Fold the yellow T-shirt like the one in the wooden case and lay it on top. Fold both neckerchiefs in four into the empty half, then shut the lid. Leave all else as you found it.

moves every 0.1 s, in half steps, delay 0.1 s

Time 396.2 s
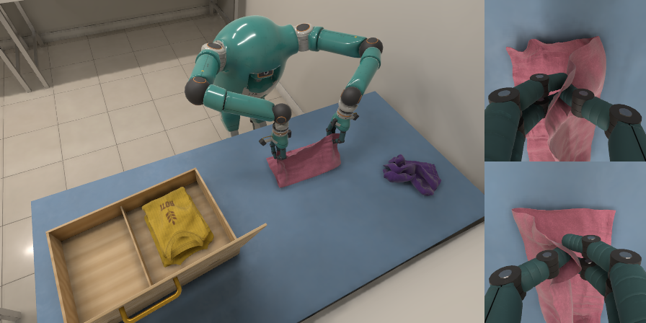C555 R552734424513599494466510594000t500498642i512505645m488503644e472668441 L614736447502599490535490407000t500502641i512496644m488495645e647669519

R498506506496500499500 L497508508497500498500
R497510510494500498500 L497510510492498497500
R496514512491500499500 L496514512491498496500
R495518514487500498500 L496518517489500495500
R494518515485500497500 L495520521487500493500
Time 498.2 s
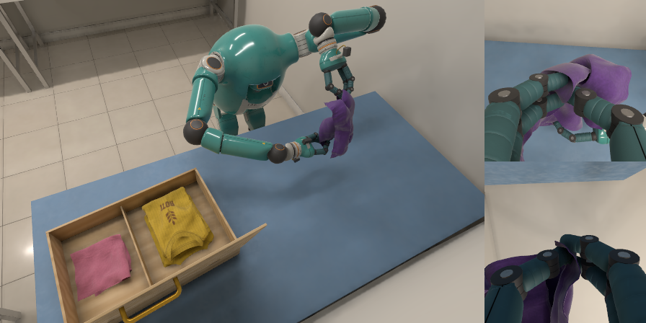C555 R596711426590517541459500591000t500498642i512503644m488505645e471694417 L592655428537558428411502455000t500505643i512495645m488493645e631635512

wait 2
R496496499499500502500 L502498501
R492494497498502503500 L503496502502498501500
R489492495494502505500 L505494503
R487490493493502507500 L504494501500498503500
R486486492493504507500 L506492502502498504500
R483486493493504510500 L508492503503496502500
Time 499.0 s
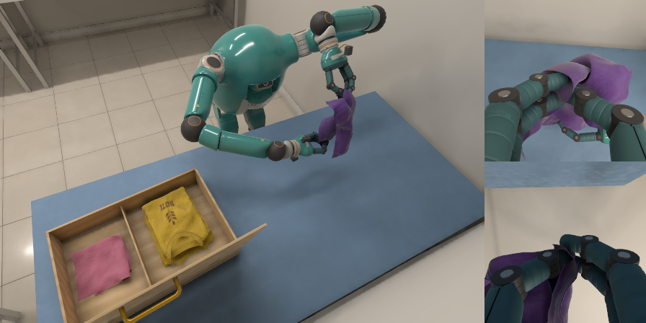C555 R594709424590523538460502592000t500498642i512503644m488505645e468687417 L593654429538560429411501454000t500505643i512495645m488493645e631634512

R480484490490504510500 L509490504503496502500
R477482491490504510500i500484491 L509490504505496503500
R475482490489506512500 L511490505505496503500
R475480490488506513500 L511488505505496503500
R474476489488506513500 L511488505505496503500
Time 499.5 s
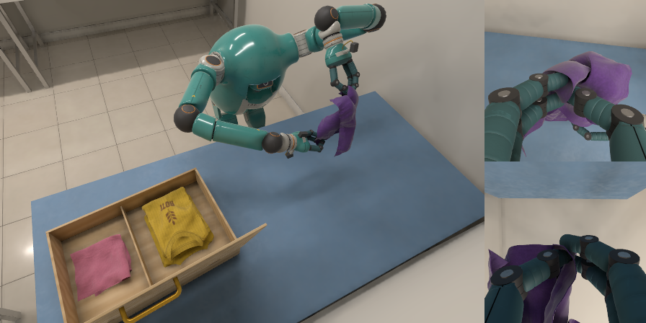C555 R588705422588535531464507593000t500498642i512503644m488505645e463674420 L596651430538564433413500451000t500505643i512495645m488493645e631633513

R474474489487506515500 L511490505505496503500
R472472487486506517500 L512490504505494503500
R471468489486506517500 L514490505507494505500
R469468488486506517500 L514492505507494505500
R469466488483506517500 L514492505507494505500
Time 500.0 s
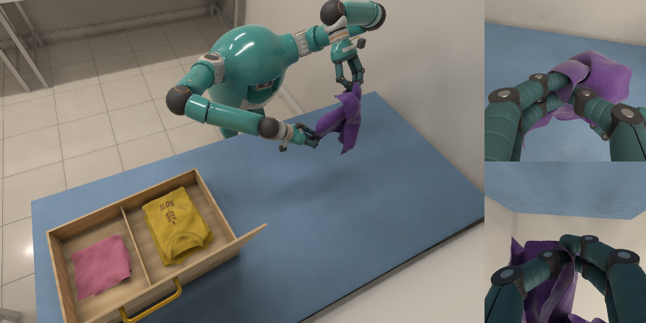C555 R580697419584550521468514594000t500499642i512503643m488506646e458658425 L600649431539569438416500446000t500505643i512495645m488493645e630633513

R469464488482506519500e491440530 L511492505507494505500
R471462489483506520500e492442531 L511492505507494505500
R471460489484508518500e493450530 L510494503507494505500
R471458489483508517500 L510498503505494506500
R473456490482508519500 L510498503507494505500
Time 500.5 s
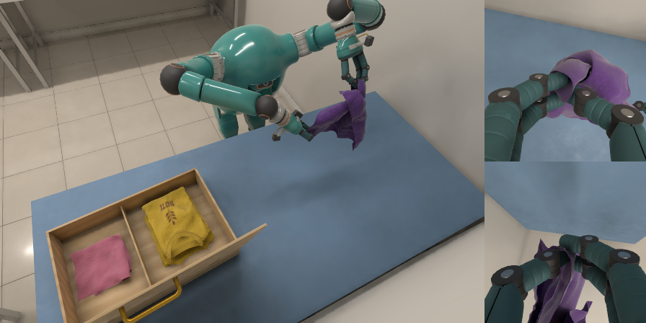C555 R572688415575566506471524593000t500499642i512502643m488506646e456644433 L603647433539574445419499442000t500505643i512495645m488493645e629632513

R474456489482508519500e499472519 L510498503507494505500
R475456490483508520500e499484512 L506500502507494505500
R477454491484508518500e503486510 L507502500507494505500
R480454493483506517500e507484510 L506502499507494505500
R482454494483506517500e511484508 L503502500507494505500
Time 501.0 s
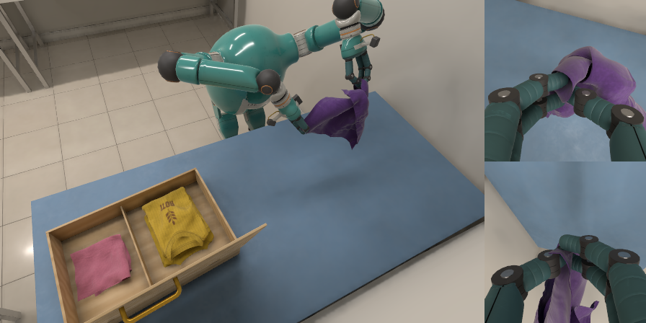C555 R564676412562577490473534590000t500499642i512502643m488506646e456639437 L605647433538579452422499437000t500505643i512495645m488493645e628632511

R482456494484508518500e514486505 L503502500507494505500
R482458494484508518500e517486504 L503502500505494506500
R483462496486506517500e517488504 L501504498505496506500
R486462495487506515500e518492503 L501504498505496503500
R488462496487506515500e522492501 L500504497505496503500
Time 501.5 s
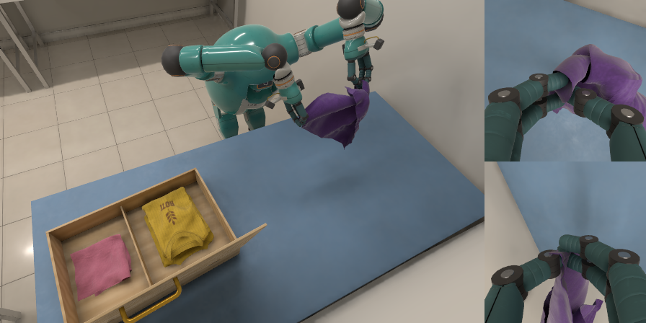C555 R559665411548584474472542586000t500499642i512502643m488506646e460636438 L605648433536583458426499433000t500505643i512495645m488493645e626632509

R490464497488506513500e522492501 L498504499505496503500
R491466499488504513500e520494500 L498504499505496503500
R492470497489504512500e521496498 L500506497503496502500
R492472497490504510500e517496500 L500504497503496502500
R491476499490504510500e516494502 L498504499503496502500
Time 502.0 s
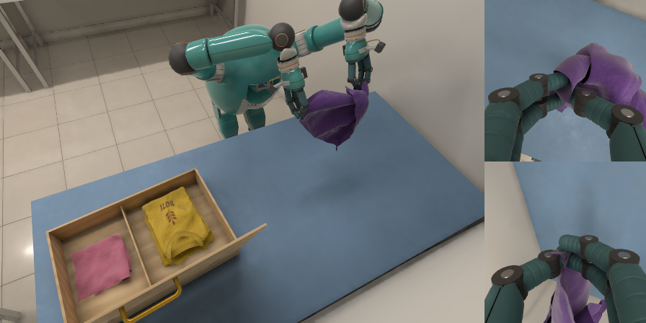C555 R556656410537585463471548583000t500499642i512502643m488506646e466634438 L605649433535586463428499430000t500505643i512495645m488493645e625632508

R493478500491504509500e515494503 L498502499503498502500
R496480499493504507500m500479488e513496502 L500502497503498502500
R497486498494502505500e513498499
R497488498497502505500e511500498 L498502499502498501500
hold
